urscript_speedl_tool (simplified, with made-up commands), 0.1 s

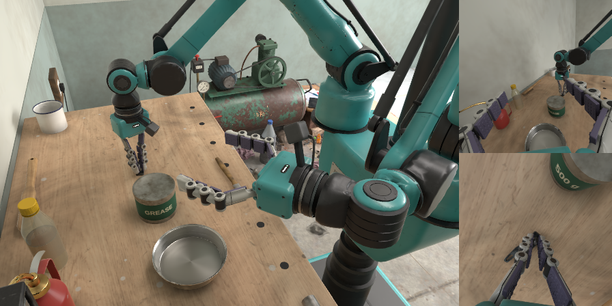R -243 589 752, 0 100 0, -75 0 -66, 10. L -36 328 438, -85 7 53, 53 -5 85, 116. Camera 619, 0 59 81, 100 -1 0

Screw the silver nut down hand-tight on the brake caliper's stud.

right: speedl(in_tool([0.001, -0.004, 0.001, 0.00, 0.00, 2.00]), a=5)
right: rq_move(238)
left: speedl(in_tool([0.000, 0.000, 0.000, 0.00, 0.00, 0.00]), a=5)
left: rq_move(0)
